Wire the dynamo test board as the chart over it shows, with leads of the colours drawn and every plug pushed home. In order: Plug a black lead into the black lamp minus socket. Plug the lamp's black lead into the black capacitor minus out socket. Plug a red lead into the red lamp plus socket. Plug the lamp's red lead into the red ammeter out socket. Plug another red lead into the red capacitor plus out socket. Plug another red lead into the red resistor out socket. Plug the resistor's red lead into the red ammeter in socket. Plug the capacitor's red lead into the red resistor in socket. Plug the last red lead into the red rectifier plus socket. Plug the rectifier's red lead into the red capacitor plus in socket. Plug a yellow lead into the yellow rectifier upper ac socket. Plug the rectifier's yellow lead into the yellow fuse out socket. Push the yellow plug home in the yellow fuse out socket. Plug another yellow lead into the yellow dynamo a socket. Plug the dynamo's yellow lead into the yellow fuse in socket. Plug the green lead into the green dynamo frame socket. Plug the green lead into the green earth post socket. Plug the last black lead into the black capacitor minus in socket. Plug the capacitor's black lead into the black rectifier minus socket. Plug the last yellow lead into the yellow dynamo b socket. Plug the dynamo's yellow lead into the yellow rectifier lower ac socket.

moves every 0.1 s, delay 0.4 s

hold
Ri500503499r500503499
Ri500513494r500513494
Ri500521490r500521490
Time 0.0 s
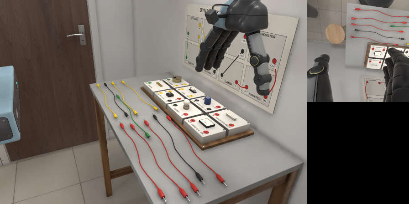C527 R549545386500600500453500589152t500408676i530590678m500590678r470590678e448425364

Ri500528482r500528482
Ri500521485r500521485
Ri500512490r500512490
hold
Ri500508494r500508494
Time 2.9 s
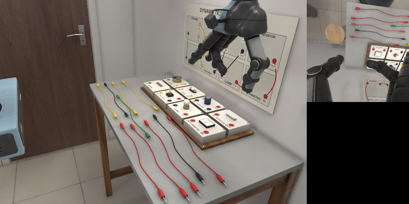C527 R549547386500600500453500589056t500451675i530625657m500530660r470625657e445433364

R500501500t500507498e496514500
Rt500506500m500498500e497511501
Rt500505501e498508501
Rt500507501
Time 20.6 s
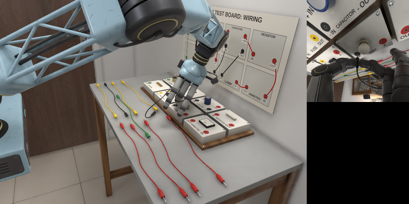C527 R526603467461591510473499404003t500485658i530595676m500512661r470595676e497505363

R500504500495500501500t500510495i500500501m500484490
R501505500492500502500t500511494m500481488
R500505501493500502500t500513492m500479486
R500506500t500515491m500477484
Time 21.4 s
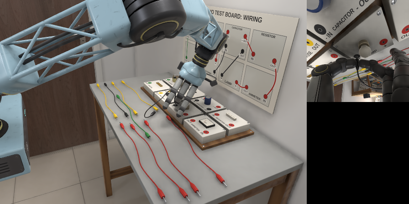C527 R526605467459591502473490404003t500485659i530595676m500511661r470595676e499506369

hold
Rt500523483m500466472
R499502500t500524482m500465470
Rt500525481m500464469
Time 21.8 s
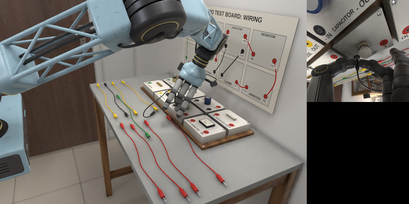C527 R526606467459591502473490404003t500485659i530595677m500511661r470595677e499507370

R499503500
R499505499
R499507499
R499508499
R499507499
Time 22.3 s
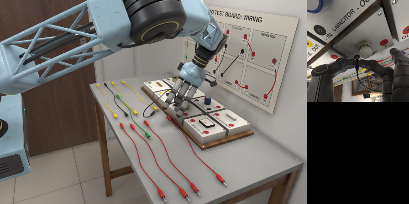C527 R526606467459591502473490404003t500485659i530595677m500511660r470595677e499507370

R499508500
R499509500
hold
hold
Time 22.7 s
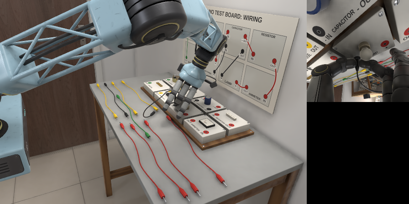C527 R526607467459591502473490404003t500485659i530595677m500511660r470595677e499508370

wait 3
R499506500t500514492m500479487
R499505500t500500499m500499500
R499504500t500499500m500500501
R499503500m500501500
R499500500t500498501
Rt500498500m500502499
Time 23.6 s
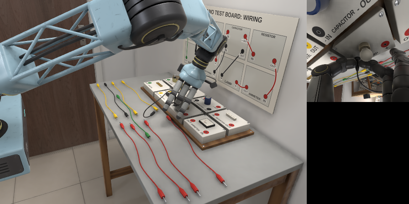C527 R526607467459591503473491404003t500485659i530595677m500512660r470595677e499508370

Rt500495500i500502499m500505500r500502499
Rt500495500i500515492m500507500r500516491
Rt500496499i500517491m500505500r500519489
Ri500516490r500519488
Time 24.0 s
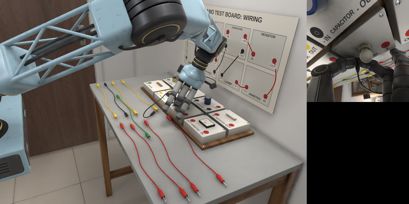C527 R525608467459591502473490404005t500484659i530595676m500512661r470595677e499508370

R500499500i500514490r500516489
R500494500i500511491r500512491
R499489500i500511491r500508493
R498486499
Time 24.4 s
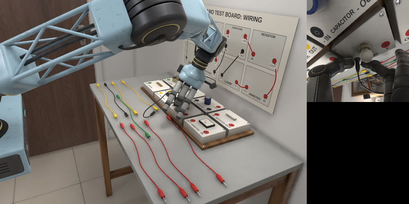C527 R525608467459591502473490404015t500479658i530609669m500518660r470609669e499508370

R498487499r500503497
R499492499
Ri500501499r500505496
Rr500505496
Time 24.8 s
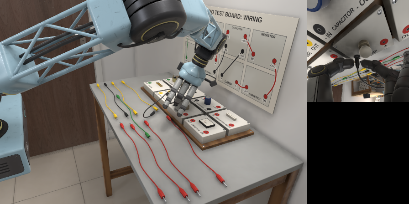C527 R525606467459591502473490404016t500479658i530620661m500518660r470622659e499507370

hold
Rt500502501m500498500r500501499
Rt500505501m500495500r500501499
Rt500505500m500495500
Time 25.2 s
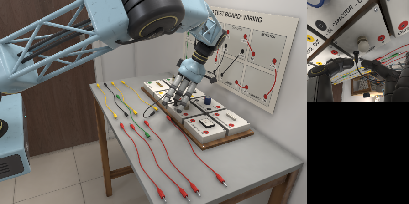C527 R525602467459591502473490404016t500479658i530624657m500518660r470622659e498505369

Rt500505500m500495500
Rt500504500m500495500
Rt500504500m500495500
Rt500504500m500495500
Rt500500499m500499499
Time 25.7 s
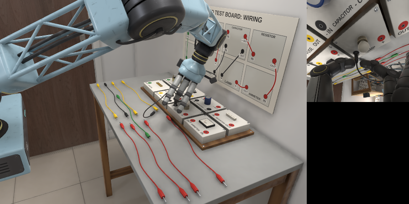C527 R525602467459591502473490404008t500482658i530624657m500514660r470623659e498505369

Rt500504496i500497502m500492494r500500499
Rt500513490i500494505m500479484r500497502
Rt500521485i500492506m500468474r500494505
Rt500521485i500492506m500469475r500493505
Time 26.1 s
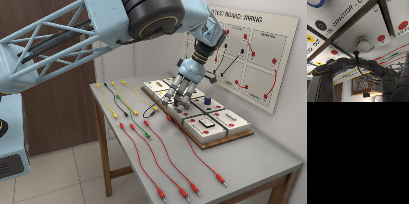C527 R525602467459591502473490404000t500486659i530624657m500510661r470623659e498505369

Rt500519487i500492506m500471477r500495504
R500501500t500519487i500492505m500470477r500496503
R500505500t500520487i500492505r500499501
R500510500i500492505m500470476r500499501
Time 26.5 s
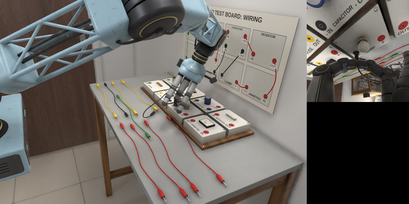C527 R525602467459591502473490404000t500489655i530618662m500505656r470615665e498505369

R499513500i500494504
R498515500t500519488i500494504r500499501
R497512501i500494504
R496510501t500517489i500492504m500472479r500498501
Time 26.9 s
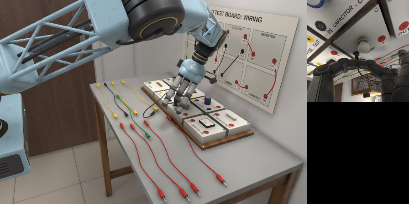C527 R525603467459591502473490404000t500490655i530609668m500505657r470610669e498505369

R495509502t500514491i500491504m500476483r500494503
R495509502t500510493i500491504m500481487r500492505
R495509502t500507496i500491504m500486491r500492505
R495509502t500503498i500491504m500492495r500491504
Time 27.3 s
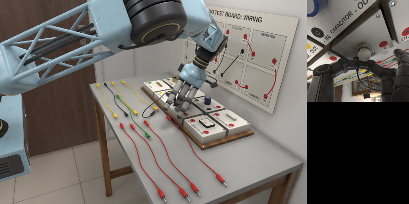C527 R526607466459591502473490404000t500490654i530602673m500505656r470608670e499508370

R495510503t500499500m500498499r500495502
R495511503t500495502m500503502
Rt500498501i500494503m500500501r500503498
R495508503t500506497i500501500m500487492r500505497
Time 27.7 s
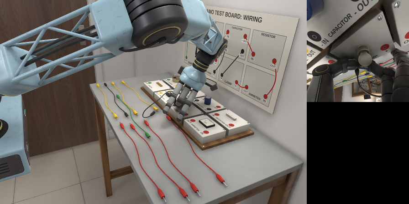C527 R526610466459591502472490404000t500489654i530596675m500505656r470602674e500509370

Rt500513491i500502499m500475479
Rt500515491i500499501m500473477r500501499
Rt500516492i500496502m500473480r500499500
R500501501500500500500
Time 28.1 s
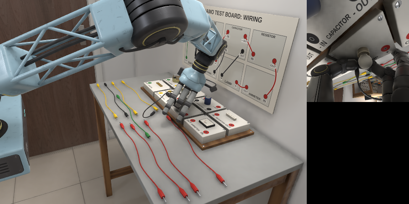C527 R526611466459591502471489405000t500488652i530598674m500508656r470597676e500509370

R498503501500499501500t500510497i500502499m500481489r500506497
R495506502500497501500t500498502i500506497m500499499r500516490
Rt500489505i500514492m500512504r500516490
Rt500487506i500512492m500515505r500516489
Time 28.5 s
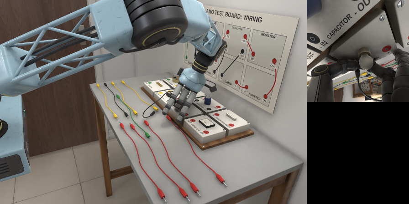C527 R526611466460591502471490405000t500489651i530601673m500506654r470599675e500509370

R495506502t500485507i500517488r500513490
Rt500484509i500513489m500510505r500510492
Rt500484510m500508505r500507495
Rt500484511i500503497m500507505
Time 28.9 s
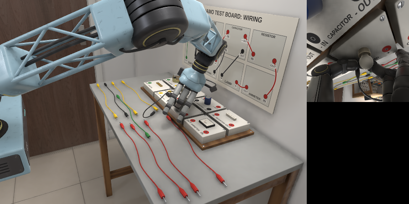C527 R526611466459591502472490405000t500489652i530607670m500509656r470610668e500509370

Rt500484511i500505496m500507505
Rt500485511i500505496
Rt500485511m500504504
Rt500485511i500500499m500503503
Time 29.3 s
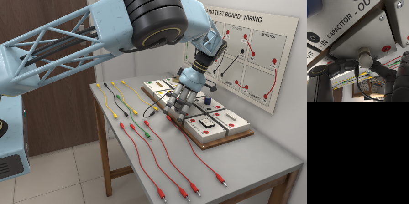C527 R526611466459591502472490404010t500483653i530621660m500517658r470624657e500509370

Rt500485511m500502503
Rt500485511i500502498
Rt500485511
R497510502
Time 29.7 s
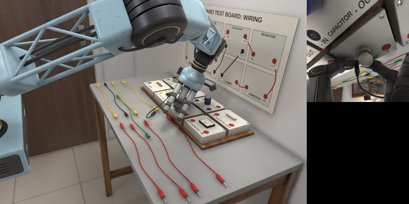C527 R525610466460591502472490404015t500481655i530625657m500520660r470625657e500509370

R497506502m500501501
R497501502t500484510
R497496503m500499499
R497493502m500498498
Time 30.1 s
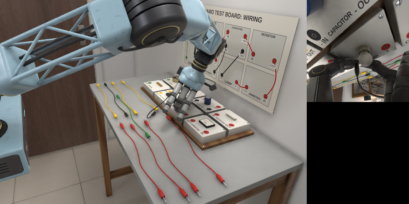C527 R526610466460592503472491404016t500481657i530622659m500520662r470625657e499509369

R498491501t500492504
R499489501t500498501
R500488501t500509495m500499499
R500488500t500512492
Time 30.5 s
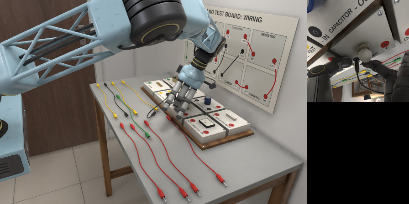C527 R525608467460591502473490404023t500474662i530623659m500521662r470625657e499508369

Rt500511493
R500498500
hold
R500500500
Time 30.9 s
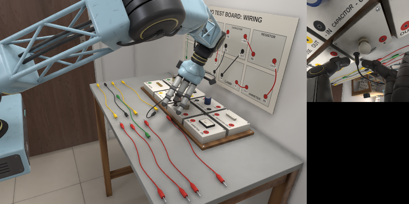C527 R524603467459591502473489404025t500470664i530623659m500519660r470625657e498506370

hold
Ri500502498m500498500
Rt500504500m500495500
Rm500495500
Rt500505500i500502498m500495500
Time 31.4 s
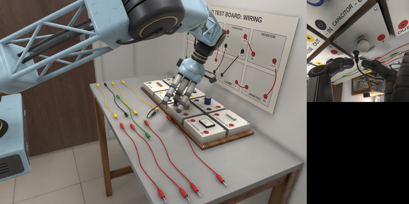C527 R524602467459591501473489404017t500478658i530623659m500519660r470625657e498505370

Rt500504499m500495500
Rt500504500m500495500
Rt500504500m500495500
Rt500504500m500495500
Rt500505500
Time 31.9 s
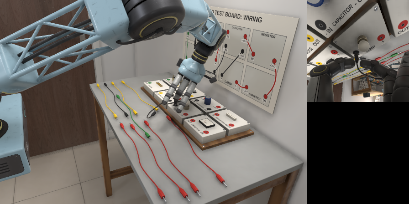C527 R525602467459591501473489404009t500482658i530622659m500514660r470625657e498505370

Rt500504497m500493496r500499501
Rt500512491i500499500m500479485r500495504
Rt500522483i500496503m500466472r500493506
Rt500524481i500493506m500463468r500493506
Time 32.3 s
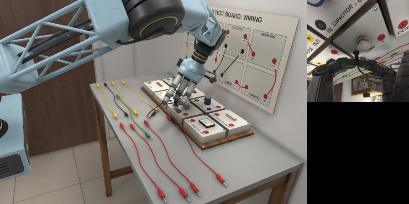C527 R525602467459591501473489404001t500486659i530622660m500509661r470625657e498505370

Rt500524482i500494505r500492506
Ri500495503r500492506
R500501500i500496503r500492506
Ri500497502r500492505
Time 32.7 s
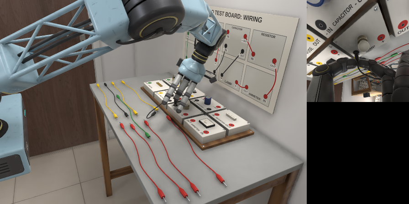C527 R525602467459591501473489404000t500486658i530619662m500509661r470622659e498505370

Rr500492505
Rr500493504
Rr500493504
Ri500499501r500493504
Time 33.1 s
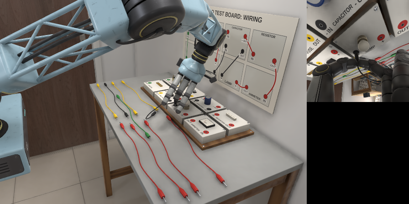C527 R525602467459591501473489404000t500487659i530608670m500509661r470612667e498505370

hold
hold
R500502500
R500503500
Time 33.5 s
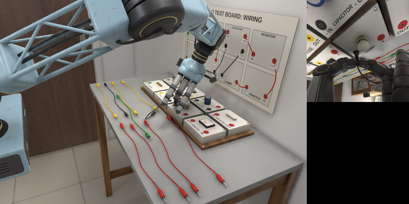C527 R525602467459591501473489404000t500487659i530608670m500509661r470604672e498505370

R500504500
R500505500
R500505500
R500505500
hold
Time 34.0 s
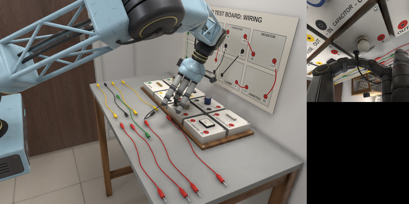C527 R525602467459591501473489404000t500487659i530606672m500509661r470599675e498505370

hold
hold
R499507499
R499508500
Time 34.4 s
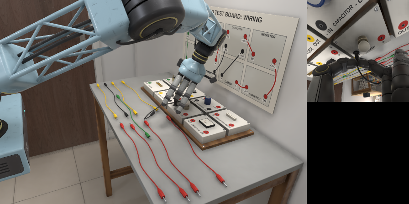C527 R525602467459591502473489404000t500487659i530606672m500509661r470599675e498505370

R500508500500500500500
hold
R500508499
hold
hold
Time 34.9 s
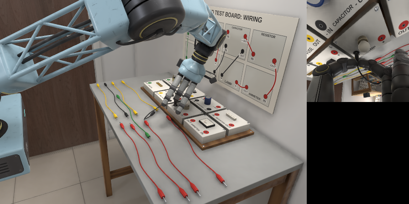C527 R525602467459591502473490404000t500487658i530606672m500510661r470599675e498505370

R499509500
R499510500
R499510499
R499508499
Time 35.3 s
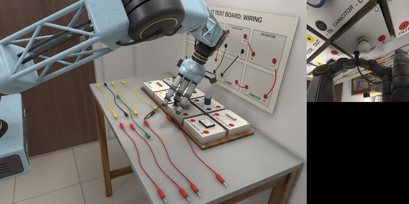C527 R525602467459591502473490404000t500487658i530606672m500510661r470599675e498506370

hold
hold
hold
R499509499
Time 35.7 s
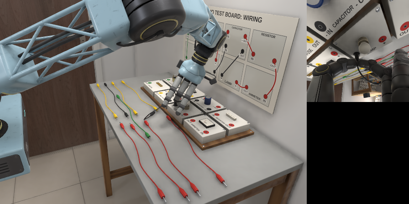C527 R525603467459591502473490404000t500487658i530606672m500509661r470599675e498506370

R499510499
hold
R499511499
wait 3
R499508499t500522484i500504497m500465472r500501499
R499506499t500511491i500510493m500481485r500511493
R499504499t500497498i500517487m500501496r500520487
R499503500t500492500i500517487m500509499r500522485
Rt500492501i500510492m500511500
Rt500493501i500505496r500509493
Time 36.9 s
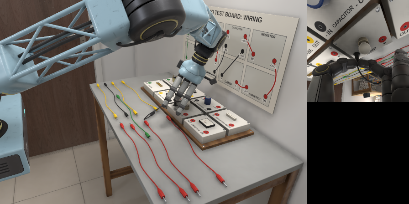C527 R525603467459591502473490404000t500487658i530606672m500510661r470599675e498506370

Rt500497501i500503497m500504501
Rt500499500i500503497
Rm500499500
Ri500504496
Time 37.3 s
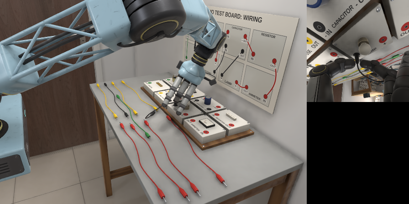C527 R525604467459591502473490404013t500481658i530622660m500517660r470622660e498506370

Rr500502498
R500500499
R507494497i500503497
R515487496
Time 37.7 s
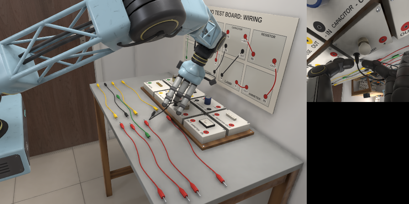C527 R525604467459591502473490404017t500479658i530621660m500519660r470623658e498506370

R514480496
R507476498
R500477499500505499500i500503497
R494482499500511499500e493487486
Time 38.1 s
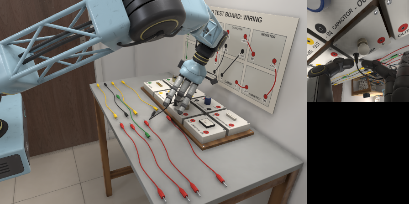C527 R527602466459591502473489404016t500479658i530621660m500519660r470623659e498506370

R489489499500519499500e493490474
R485494499499527498500i500503497e491489467
R482497499499531498500e489487464
R480498499499533498500i500503497e483478469
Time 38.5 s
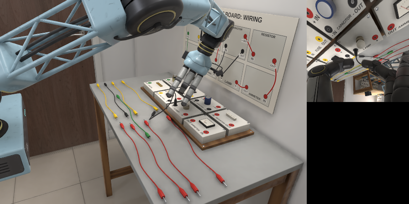C527 R529593465460591504468490406016t500479658i530620661m500519660r470623659e497502369

R480500498499535498500i500503497
R478500499498535497500i500503497
R479499499498535498500i500503497
R479500500498534499500
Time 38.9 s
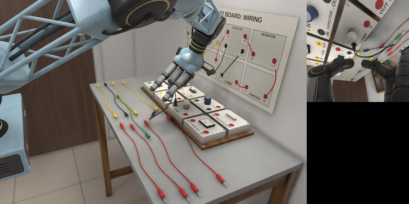C527 R523591465467593518433490426016t500479658i530619662m500519660r470623659e493497356

R480500499498534499500
R480500500497534499500
R480502500497533499500i500506495
R481504500497533499500
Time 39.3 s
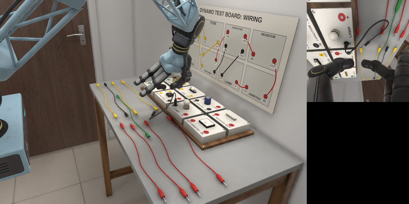C527 R515591465481594528407491465016t500479658i530616664m500519660r470623659e480480351

R484509500497529500500
R487515500498522500500i500505496e484487526
R492527500498514500500i500505496e504503516
R496538500499507500500i500505496e520514513
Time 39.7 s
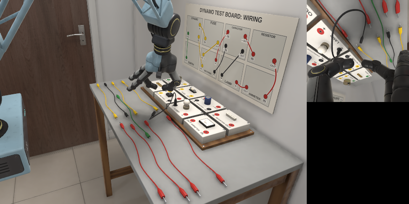C527 R506592465499596530403492522016t500479658i530616664m500519660r470623659e463462359

R498541500500503500500i500505496
R499534500
R499521500
R500509500
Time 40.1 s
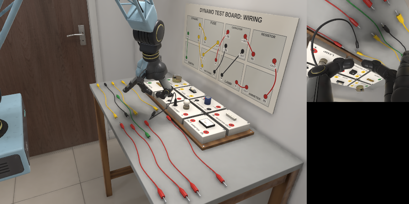C527 R501601465507596526413493550016t500479658i530621660m500519660r470623659e456455370

Ri500502498
hold
hold
R499509500
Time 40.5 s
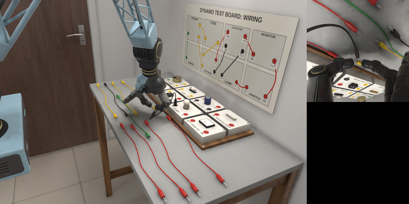C527 R501613466507596526414493551016t500479658i530623659m500519660r470623659e463461376

R498517500i500503497
R498518500
R499514500
R500508500
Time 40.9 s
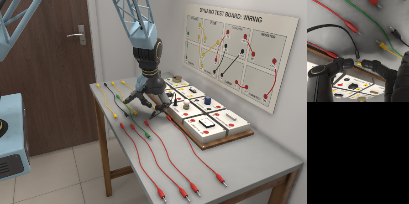C527 R501614465508596526414493551016t500479658i530623659m500519660r470623659e464461376

hold
hold
R500498499t500501501i500502498m500498500r500502498
R500496499t500504501m500495500
